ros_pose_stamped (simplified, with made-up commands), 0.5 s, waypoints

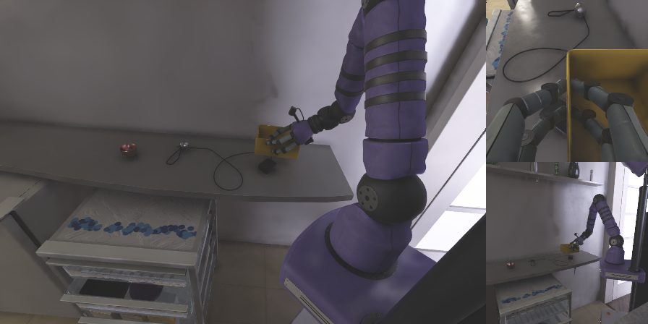R 452 -106 866, 61 51 -61, 64 -77 0, 0, tips 18 -4 145, 18 8 145, -18 7 146, -18 -5 146. Camera 18 445 1281, 59 -56 -58, -66 -75 5
pose: {position: {x: 0.4524, y: -0.1064, z: 0.8663}, orientation: {x: -0.843, y: -0.305, z: -0.415, w: 0.151}}
gripper: {position: 0.0000}
thumb: {thumb_x: 0.0185, thumb_y: -0.0041, thumb_z: 0.1455}
index: {index_x: 0.0184, index_y: 0.0079, index_z: 0.1454}
middle: {middle_x: -0.0184, middle_y: 0.0069, middle_z: 0.1460}
ring: {ring_x: -0.0184, ring_y: -0.0051, ring_z: 0.1458}

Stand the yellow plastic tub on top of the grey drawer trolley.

pose: {position: {x: 0.5156, y: 0.0823, z: 0.8656}, orientation: {x: -0.837, y: -0.322, z: -0.413, w: 0.159}}
gripper: {position: 0.0002}
thumb: {thumb_x: 0.0184, thumb_y: 0.0245, thumb_z: 0.1258}
index: {index_x: 0.0184, index_y: -0.0312, index_z: 0.1166}
middle: {middle_x: -0.0184, middle_y: -0.0348, middle_z: 0.1142}
ring: {ring_x: -0.0184, ring_y: 0.0344, ring_z: 0.1142}
